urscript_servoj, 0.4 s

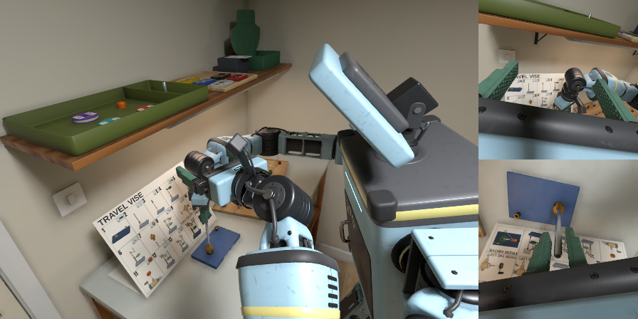R joints 100 20 -83 76 -95 95 -128, 544 -105 190, 1 0 -100, -5 100 -1, 22. L joints 95 52 -46 132 56 -53 -133, 450 105 526, 73 -67 -7, -68 -74 1, 110. Torso joints 495. Base. Camera 310 551 782, 14 -87 -48, -99 -15 -4
servoj([1.7415, 0.3546, -1.4485, 1.3315, -1.6526, 1.6597, -2.2265]) # right
rq_move(204) # right
servoj([1.6522, 0.9090, -0.8114, 2.3109, 0.9771, -0.9205, -2.3178]) # left
rq_move(0) # left
set_torso([0.495])
set_base([0.000, 0.000, 0.0000])

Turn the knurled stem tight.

servoj([1.7442, 0.3519, -1.4527, 1.3249, -1.6462, 1.6606, -2.4454]) # right
rq_move(255) # right
set_base([0.000, 0.000, -0.0002])
